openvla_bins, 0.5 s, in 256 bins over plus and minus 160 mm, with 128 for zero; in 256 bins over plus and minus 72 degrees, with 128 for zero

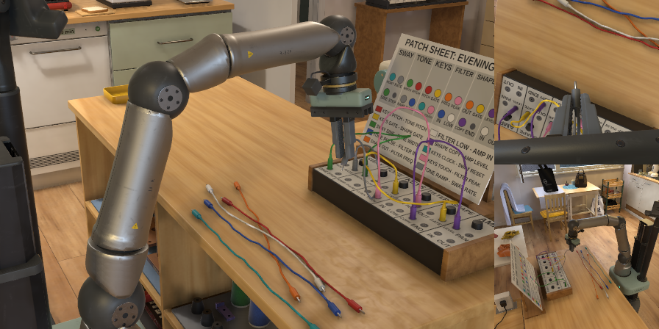R 190 -25 1294, 12 96 25, -79 -6 60, 11. Base. Camera 677, 0 -92 -39

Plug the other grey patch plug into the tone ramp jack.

116 77 204 169 161 107 1 128 128 128
